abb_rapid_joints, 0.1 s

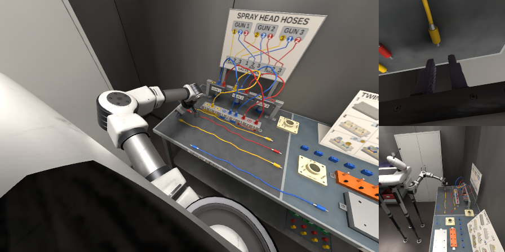R joints -78 105 110 95 104 78 69, 689 405 60, 0 48 -87, -100 -2 -1, 22. Torso joints 666. Base. Camera 236 42 595, 56 36 -75, 53 -85 0
MoveAbsJ [-77.6,105.5,109.5,94.9,104.3,78.1,68.7], vmax, fine, tool0;
g_MoveTo 22.5;
Set_torso [665.6];
Set_base [0.0,0.0,0.0];

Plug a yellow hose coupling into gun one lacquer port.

MoveAbsJ [-76.8,104.7,110.9,95.7,106.0,77.8,66.6], vmax, fine, tool0;
Set_base [0.0,0.1,0.0];
